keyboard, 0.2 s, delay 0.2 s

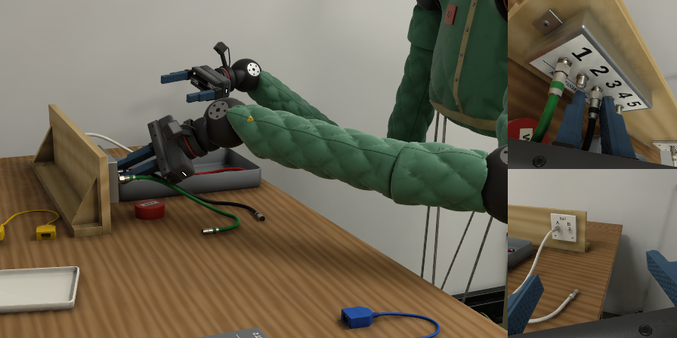R -186 316 1986, -80 7 -60, -59 -27 76, 110. L -231 371 1392, -90 44 6, -29 -68 68, 17. Camera 452, 0 25 97, 100 0 0

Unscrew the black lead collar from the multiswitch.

R> a1 f1 L> a1 f1 w2 k23 l10 x1
